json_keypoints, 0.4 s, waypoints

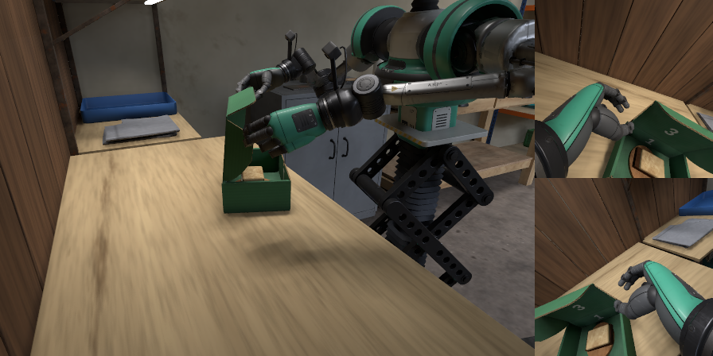R 499 -92 1053, 49 71 -50, 82 -57 0, 28, tips 15 25 124, 24 69 125, 7 68 125, -10 40 66, -22 39 60. L 529 245 1038, 44 -74 -50, -86 -51 0, 28, tips 15 -25 125, 23 -69 125, 6 -68 125, -10 -40 66, -21 -39 59. Base. Camera 643 912 1241, -18 -90 -40, -98 20 -1
{"right": {"points": [439.3, -177.4, 1112.0, 478.9, -78.0, 1052.6, 518.4, -105.4, 1052.5], "thumb": [14.8, 25.5, 124.0], "index": [23.9, 68.6, 124.8], "middle": [6.7, 68.4, 124.9], "ring": [-9.6, 40.2, 65.7], "little": [-21.7, 39.1, 59.6]}, "left": {"points": [476.4, 334.5, 1098.6, 508.6, 232.9, 1038.5, 549.9, 257.4, 1038.3], "thumb": [15.4, -25.3, 124.6], "index": [23.5, -68.6, 125.0], "middle": [6.1, -68.0, 124.9], "ring": [-10.3, -39.9, 66.0], "little": [-21.3, -39.4, 59.3]}, "base": [0.0, 0.0, 0.000]}

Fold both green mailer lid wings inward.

{"right": {"points": [462.4, -139.3, 1085.2, 502.5, -40.5, 1025.0, 541.9, -68.4, 1024.8], "thumb": [14.9, 25.0, 124.1], "ring": [-9.7, 40.1, 65.7], "little": [-21.5, 39.1, 59.7]}, "left": {"points": [491.3, 305.3, 1082.2, 526.2, 204.1, 1023.0, 567.0, 229.5, 1023.0], "thumb": [15.5, -25.6, 124.6], "middle": [6.0, -68.4, 124.7], "ring": [-10.5, -40.2, 65.4], "little": [-21.0, -39.4, 59.3]}, "base": [0.0, -0.1, 0.001]}
